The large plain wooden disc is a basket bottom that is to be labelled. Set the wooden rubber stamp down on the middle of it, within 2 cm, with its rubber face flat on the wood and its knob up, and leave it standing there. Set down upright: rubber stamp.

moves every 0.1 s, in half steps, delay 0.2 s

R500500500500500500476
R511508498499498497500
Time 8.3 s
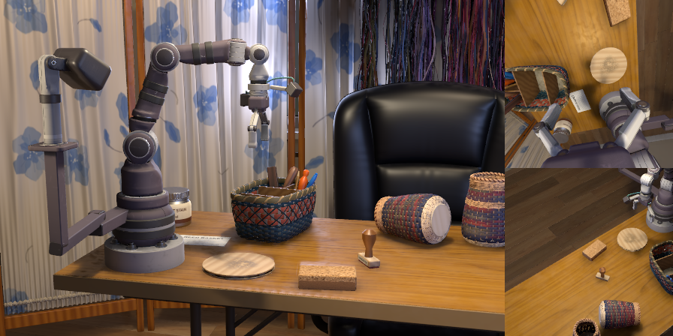C510 R503551613500600500474500403092e456504610

R532520492498498493500
R562540485499494485500
R592558479496490473500
R614570476496486463500
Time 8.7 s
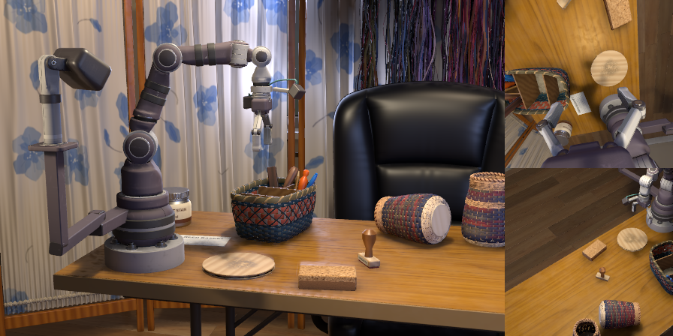C510 R506553612502600499475500403084e457505610

R624574471495484454500
R629574470495482447500
R629576470493480445500
R629576470493480447500
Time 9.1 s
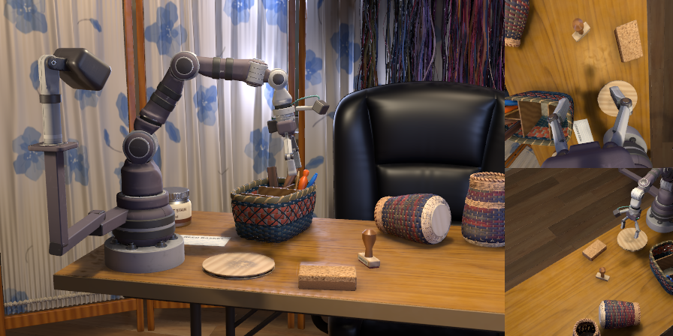C510 R525564608522598498483502402068e466509610

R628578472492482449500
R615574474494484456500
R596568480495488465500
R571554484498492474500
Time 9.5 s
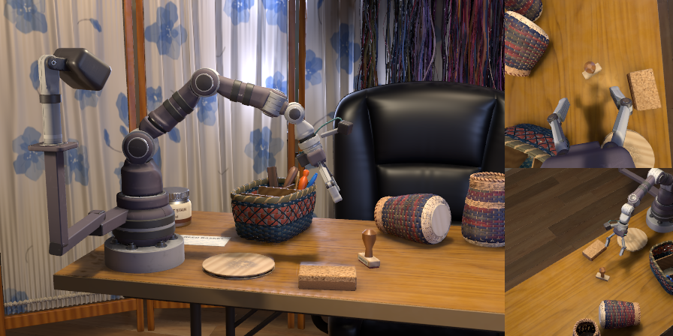C510 R546577603549587498494501400068e477517608

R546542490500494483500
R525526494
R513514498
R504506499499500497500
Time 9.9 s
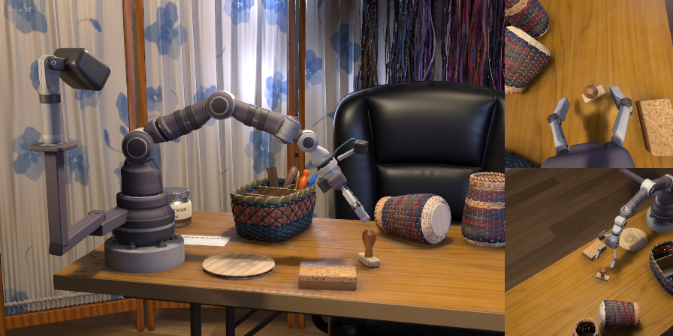C510 R557586600560580500499501400068e484529605

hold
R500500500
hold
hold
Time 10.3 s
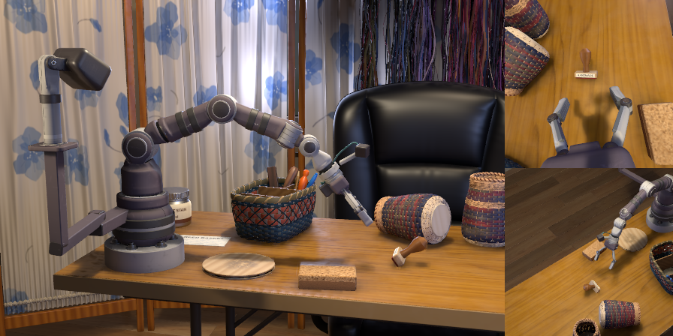C510 R558587600562579500500500400068e485531605

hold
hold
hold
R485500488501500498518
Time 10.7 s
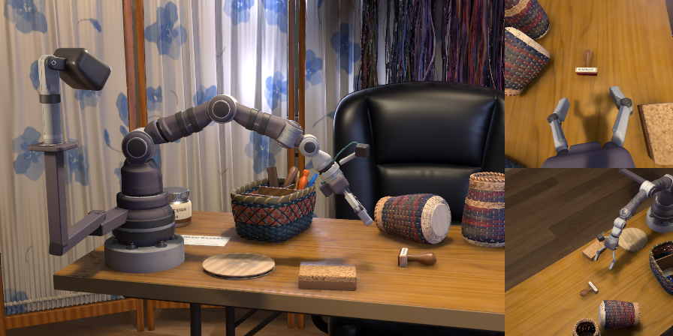C510 R558587600562579500500500400068e485531605

R465500473499502496500
R438500453499506491500
R418502438498508487500
R404504427500510483500
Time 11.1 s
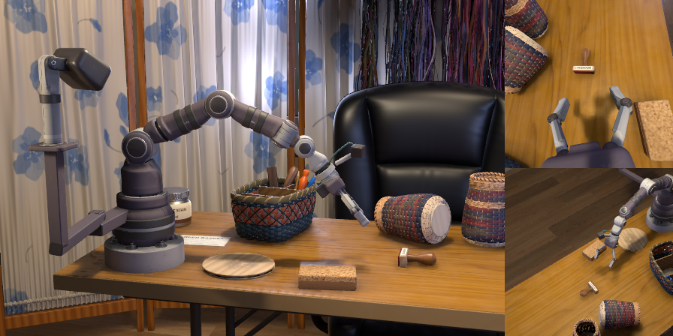C510 R555587598563578499499500400069e484529604

R401508424500512481500
R400516421498512480500
R404528423498512482500
R414548424499510485500
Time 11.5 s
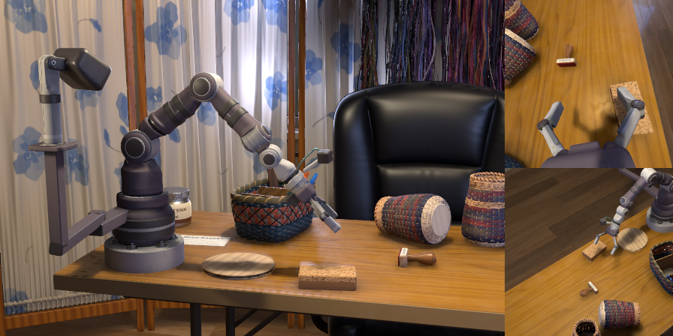C510 R539588586570571496494500400086e477519600

R431564430499508489500
R457574447500506494500
R480574466
R498566482
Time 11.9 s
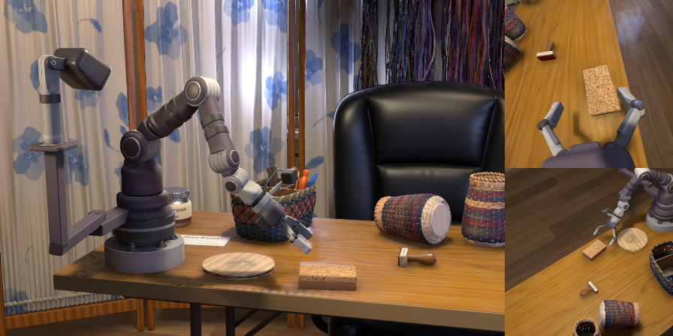C510 R526596574576565491489500401086e476521591

R505554491
R508538496
R507524498
hold
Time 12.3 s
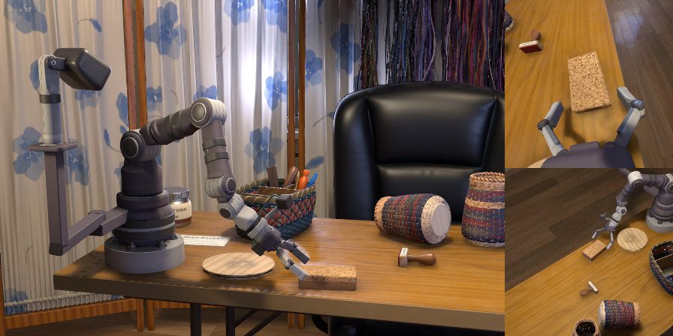C510 R525606571576564490488500401086e479531585

hold
hold
hold
R500500500500500500460
hold
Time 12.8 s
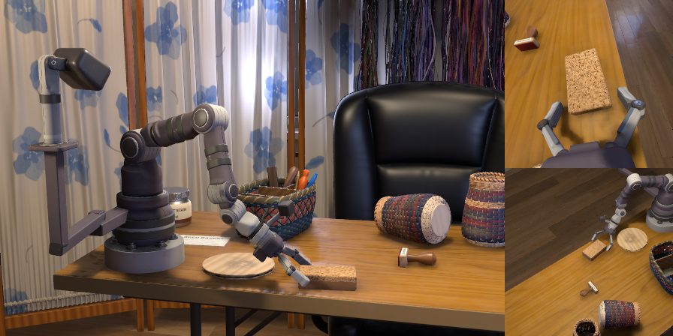C510 R526608571576564490487500401086e480534585

hold
hold
hold
hold
hold
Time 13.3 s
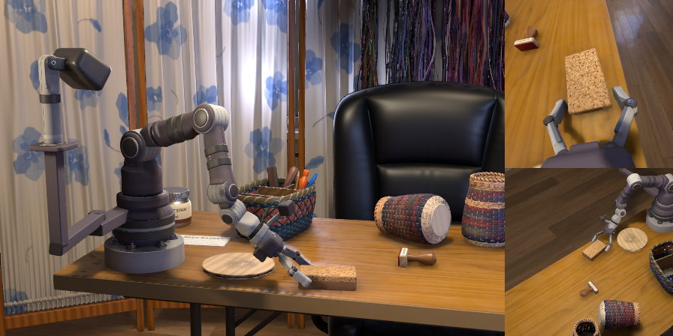C510 R526608571576564490487500401072e480534585

hold
hold
hold
R499494502
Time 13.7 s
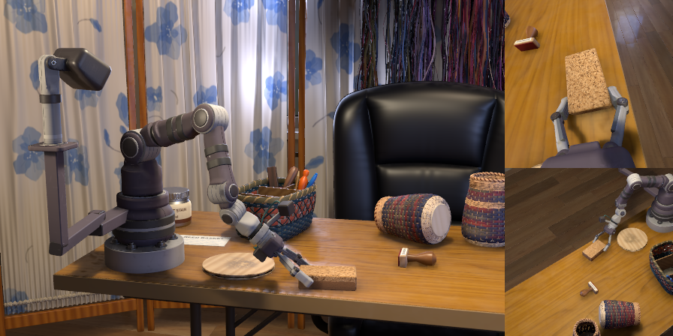C510 R526608571576564490487500401061e480534585

R501480503
R514458515
R535434533
R558424558502504505500
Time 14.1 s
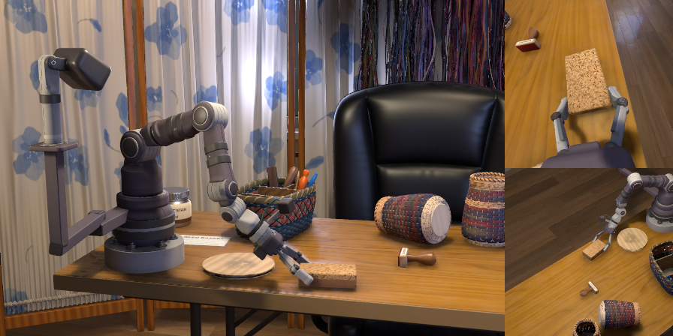C510 R526607571576564490487500401061e479533585

R575432577502508511500
R588446587503514516500
R595462594504518518500
R597474594504520520500
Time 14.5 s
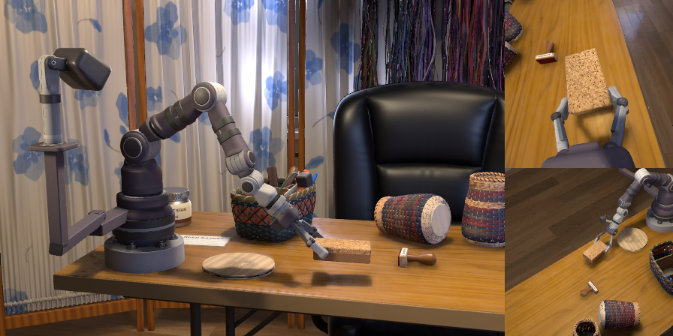C510 R536596580573568489485500401061e479524594

R595486592504520518500
R588494587505516516500
R578504575504512512500
R562510559
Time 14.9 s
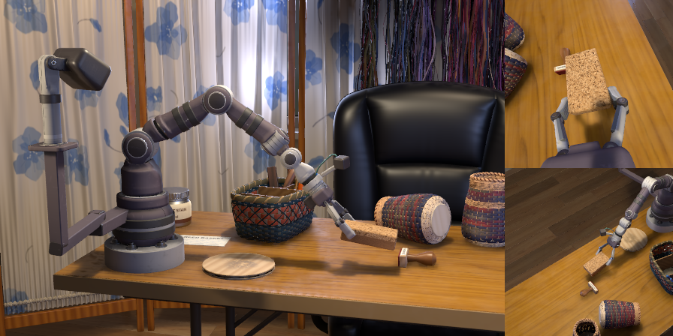C510 R552592595563576484475500403061e483526606

R543516540
R528514524
R515510512
hold
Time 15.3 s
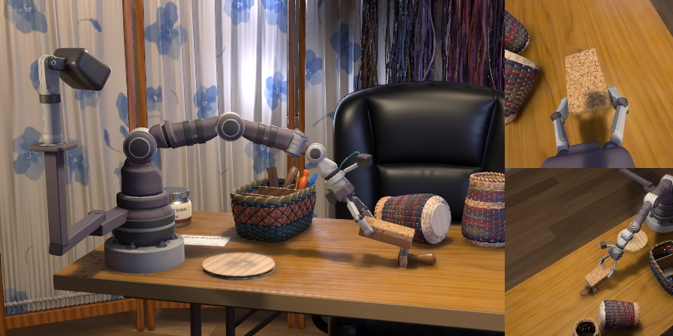C510 R562593605559579482471500404061e488541612

hold
hold
hold
R500506500
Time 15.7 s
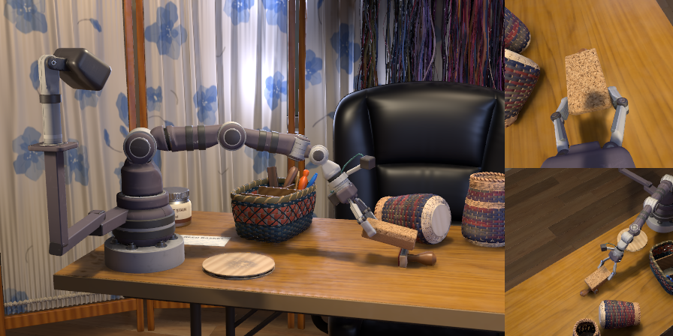C510 R563594606559579482472500404061e489546613

R500512500
R500516500
R500516500
R498514499
R496508501501502503500
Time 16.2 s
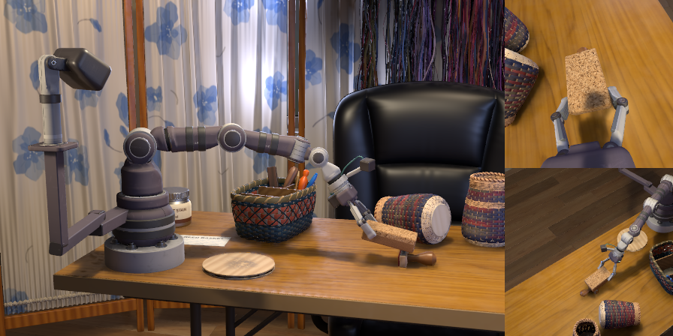C510 R563596606559579482472500404061e489547613

R490502503502502505500
R485496506502500507500
R478494507502500511500
R472492507504498514500
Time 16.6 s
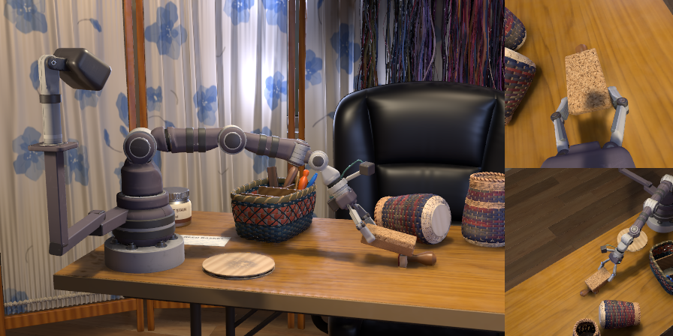C510 R563597606558579482471500404061e489548613

R466490507505496516500
R464488507505494516500
R465488505505494516500
R467488504503494516500
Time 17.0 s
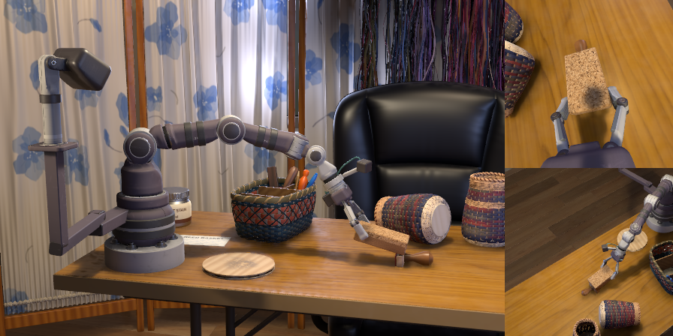C510 R559596607553583484472500404061e488542613

R473490504502496511500
R480494502503496510500
hold
hold
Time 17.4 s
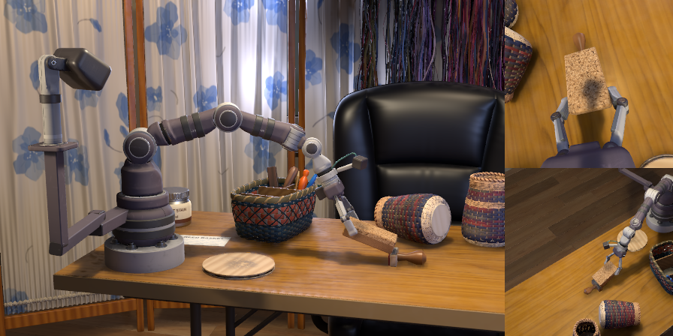C510 R553594608546588488475500403061e487535612

hold
hold
R501492496
R503484491499502497500
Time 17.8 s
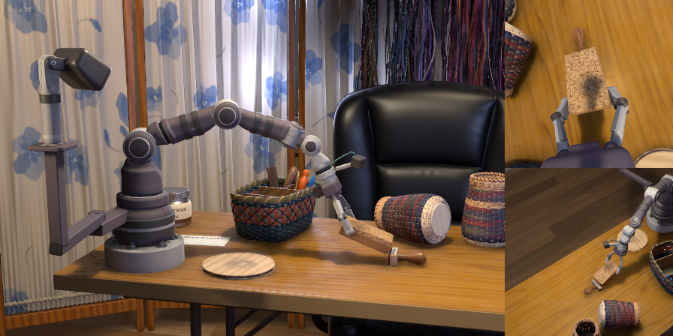C510 R552594608544589489476500403061e487534612

R511482474499504497500
R520486460498504495500
R528496448498504493500
R531508445498506493500
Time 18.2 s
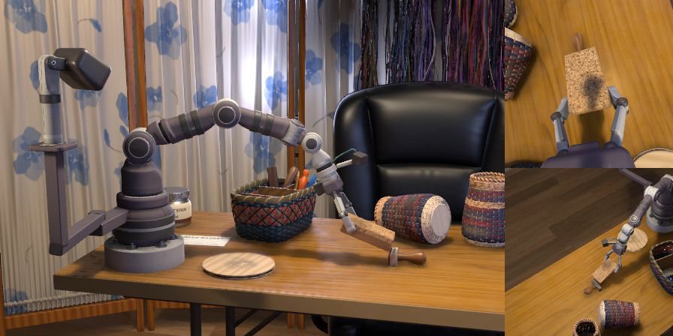C510 R553592606545589489475500403061e486534611

R528516457
R519522469
R510522482499502497500
R505520491
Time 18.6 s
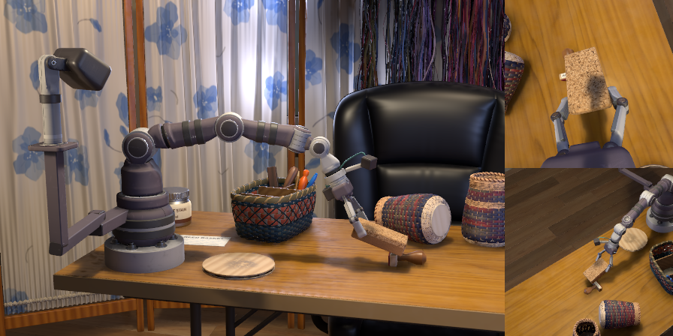C510 R557593598547587487472500404061e488541608

R499514497500500500500
R496508501
R488502504502500505500
R481496506503500510500
